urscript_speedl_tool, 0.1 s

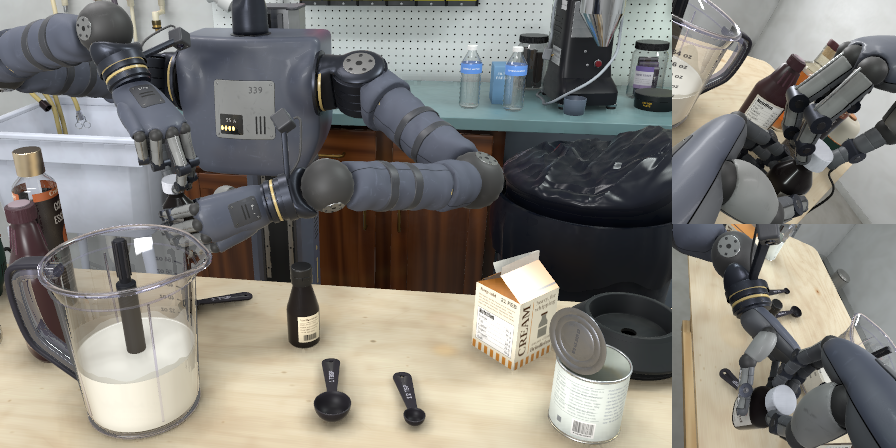R -231 314 870, 2 100 5, 67 2 -74, 23, tips 15 29 124, 24 66 125, 6 69 125, -10 43 56, -22 41 51. L -233 365 865, -80 30 52, 55 -1 84, 27, tips 17 -20 125, 21 -62 126, 4 -62 125, -12 -60 121, -27 -56 109. Camera 498, -1 41 91, 100 2 0

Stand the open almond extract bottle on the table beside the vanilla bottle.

speedl(in_tool([0.002, 0.000, -0.028, 0.00, 0.00, 0.00]), a=5) # right
rq_move(233) # right
set_thumb([-0.005, -0.021, 0.011]) # right
set_index([0.003, 0.017, 0.010]) # right
set_middle([0.000, 0.014, 0.011]) # right
set_ring([0.000, 0.000, 0.000]) # right
set_little([0.000, 0.000, 0.000]) # right
speedl(in_tool([0.000, 0.000, 0.000, 0.00, 0.00, 0.00]), a=5) # left
rq_move(221) # left
set_thumb([0.000, 0.000, 0.000]) # left
set_index([0.000, 0.000, 0.000]) # left
set_middle([0.000, 0.000, 0.000]) # left
set_ring([0.000, 0.000, 0.000]) # left
set_little([0.000, 0.000, 0.000]) # left
